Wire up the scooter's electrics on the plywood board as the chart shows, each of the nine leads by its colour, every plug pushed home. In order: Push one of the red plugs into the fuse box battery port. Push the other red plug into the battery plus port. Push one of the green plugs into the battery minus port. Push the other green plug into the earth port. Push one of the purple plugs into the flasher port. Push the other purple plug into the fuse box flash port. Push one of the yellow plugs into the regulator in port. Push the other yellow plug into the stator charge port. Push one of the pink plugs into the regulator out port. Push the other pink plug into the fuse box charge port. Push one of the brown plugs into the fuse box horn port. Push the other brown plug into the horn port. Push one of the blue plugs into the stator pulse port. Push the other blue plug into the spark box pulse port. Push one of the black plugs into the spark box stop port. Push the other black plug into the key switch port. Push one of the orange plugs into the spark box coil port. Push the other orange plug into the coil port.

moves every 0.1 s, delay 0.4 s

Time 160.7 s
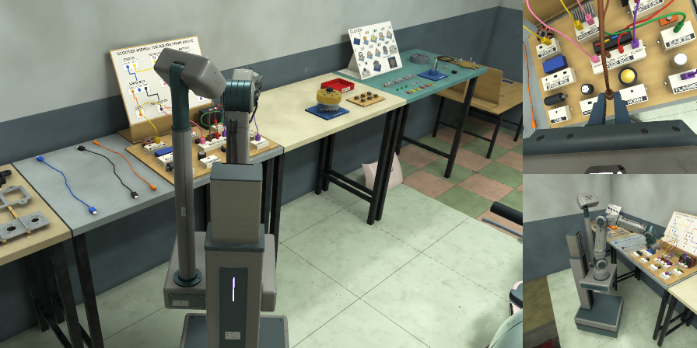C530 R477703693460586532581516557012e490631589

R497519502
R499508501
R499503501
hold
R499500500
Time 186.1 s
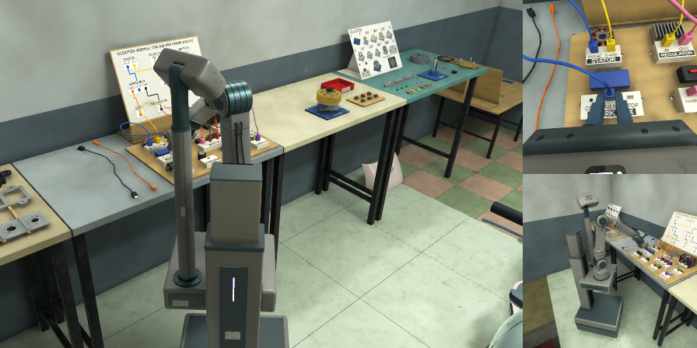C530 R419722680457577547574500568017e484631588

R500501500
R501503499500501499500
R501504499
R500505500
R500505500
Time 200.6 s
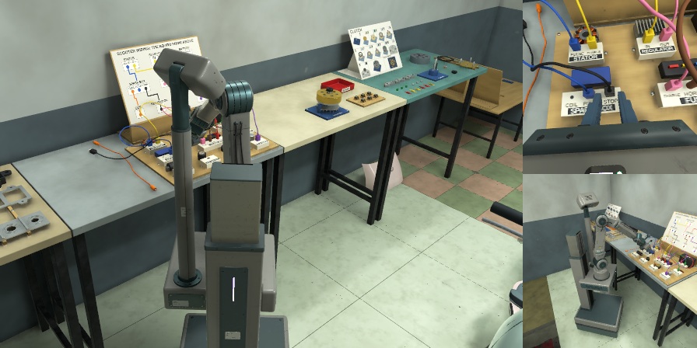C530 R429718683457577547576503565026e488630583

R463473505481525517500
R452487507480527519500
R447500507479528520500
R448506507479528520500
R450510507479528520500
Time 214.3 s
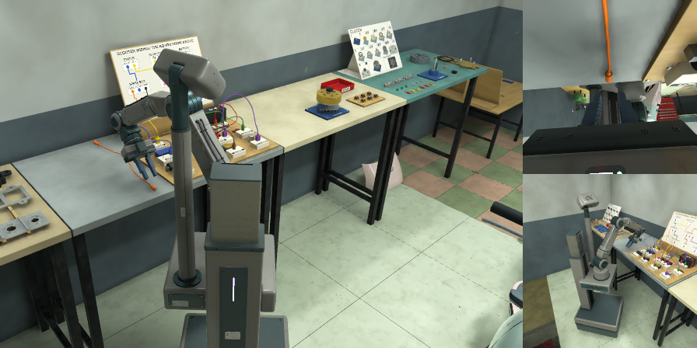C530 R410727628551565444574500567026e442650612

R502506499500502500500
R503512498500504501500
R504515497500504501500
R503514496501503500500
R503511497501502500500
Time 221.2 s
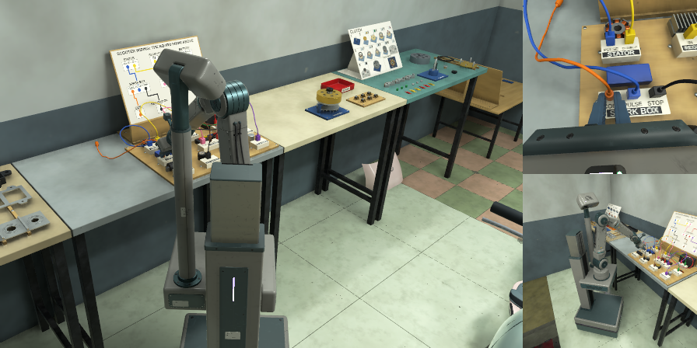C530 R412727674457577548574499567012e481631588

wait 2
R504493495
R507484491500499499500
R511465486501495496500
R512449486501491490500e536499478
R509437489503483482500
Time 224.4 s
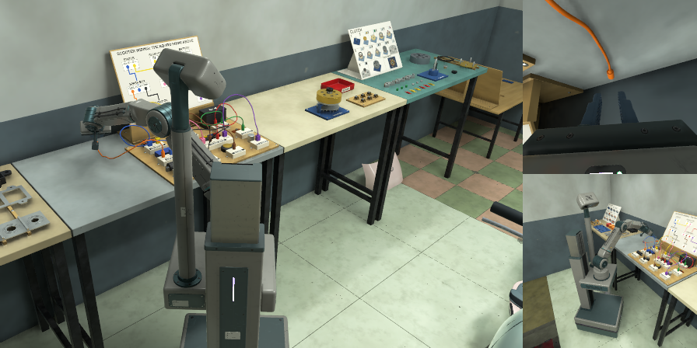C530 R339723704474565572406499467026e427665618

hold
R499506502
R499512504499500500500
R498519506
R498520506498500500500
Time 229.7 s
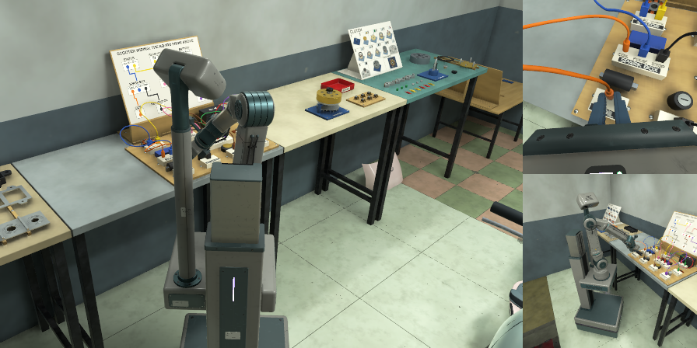C530 R433722654441577525539500592012e499631571

R500501500
R500502501500500501500
R500504501
R500505500
R500505499
R500505500
R500504500
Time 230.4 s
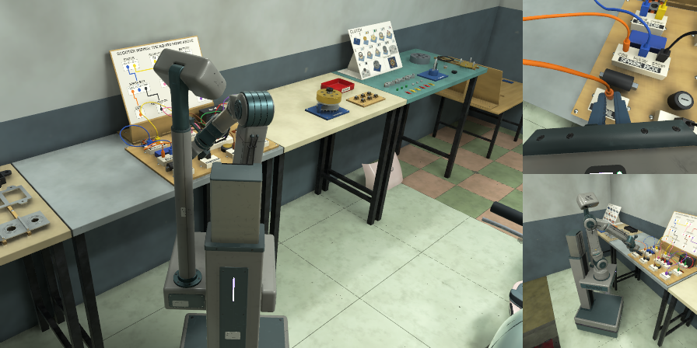C530 R433723654440576525539500592012e499631571

R500504500
R500504500
hold
hold
hold
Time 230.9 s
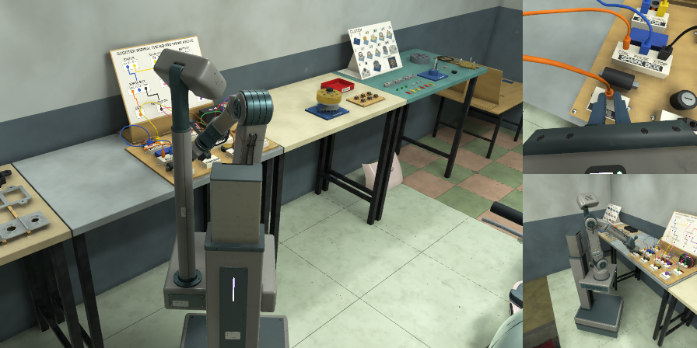C530 R433725654440576525539500592012e499631572

R500505500
R500508500
R500510500
R500511500
R499510500
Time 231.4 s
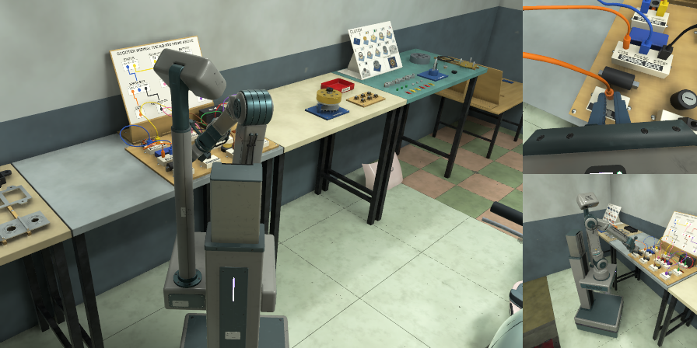C530 R433725654440576525539500592012e498631573

hold
R499505500
R499502500
R499500500
R499498500
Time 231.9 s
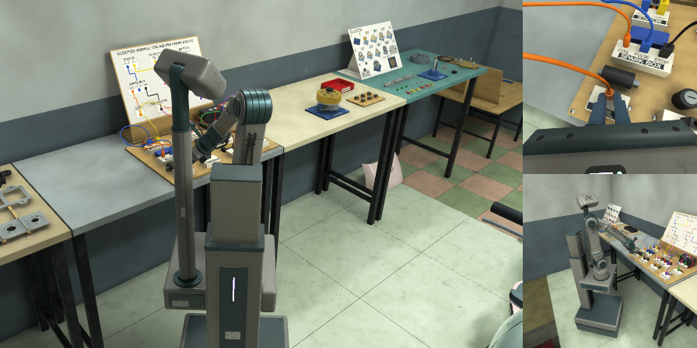C530 R433727654439575526539500592012e498631574

hold
hold
hold
hold
R500500500500500500500
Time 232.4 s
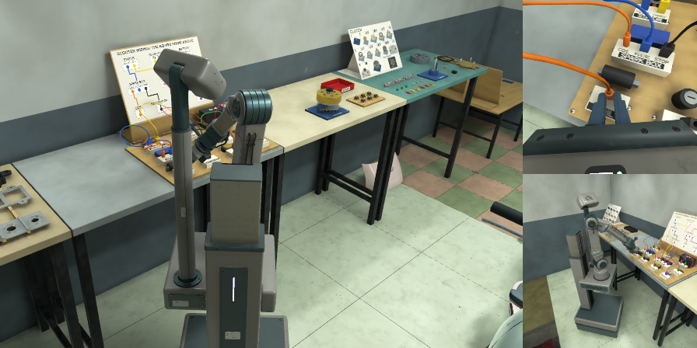C530 R433727654441577525539500592012e498631573

hold
hold
hold
R500500500500500500514
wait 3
R505492498
R509482495
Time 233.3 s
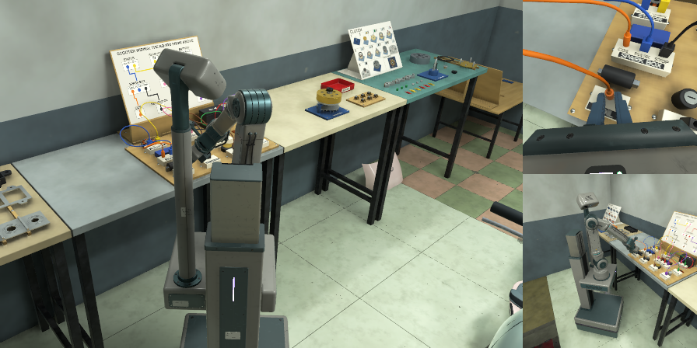C530 R433727654441577525539500592026e498631573

R510464489
R505449484499501498500
R495437481497504496500
R483434480494506493540
R471438478493508491540
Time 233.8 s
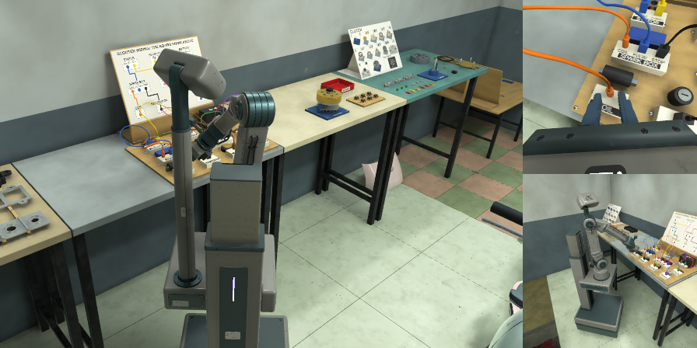C530 R436719652441577525539500592026e502632566

R462444474492508490540
R453455468492509490514
R445466464491509490500
R440479461492509490500
R438489460492509490500
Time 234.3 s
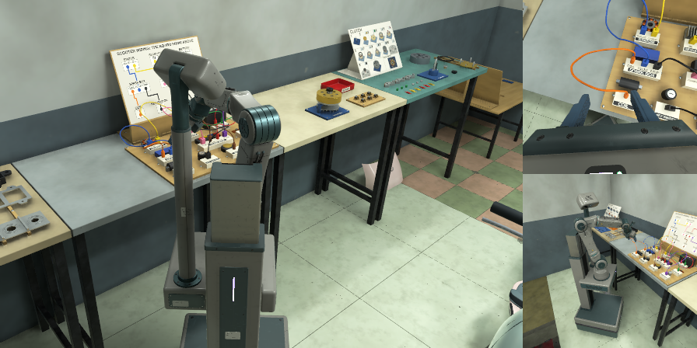C530 R427688640454585524549502587078e501635552

R439496459492508491500
R441499460493507492500
R449500465495506495500
R458500472496504497500
R472500481497502498500
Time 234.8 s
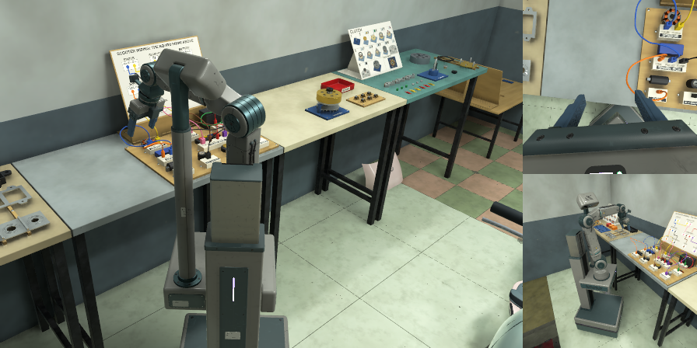C530 R399678620474595518562502578080e489631565

R482501488498501499500
R492501494
hold
R500500500
hold
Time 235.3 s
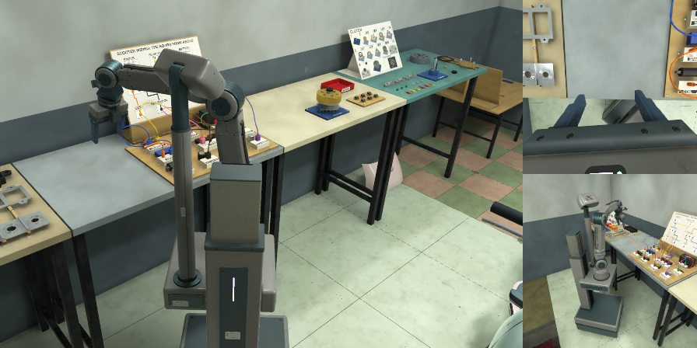C530 R380678607482597514568502574080e477631585

hold
hold
hold
hold
hold
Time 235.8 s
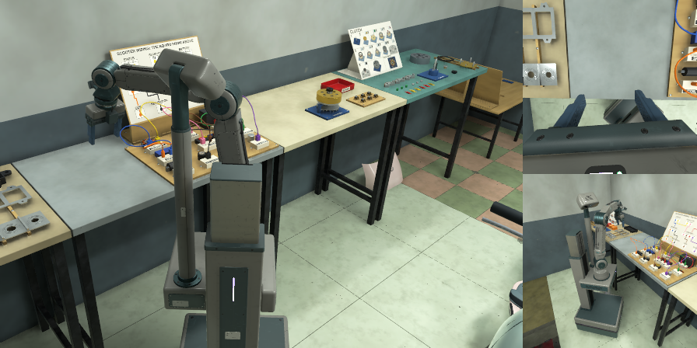C530 R380678606482597513568502574080e477632585

hold
hold
hold
hold
hold
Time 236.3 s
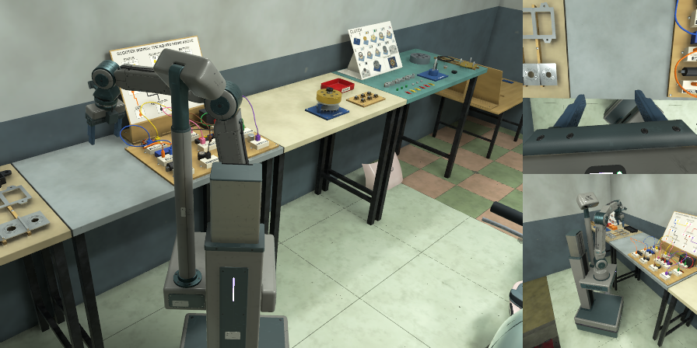C530 R380678606482597513568502574080e477631585

done
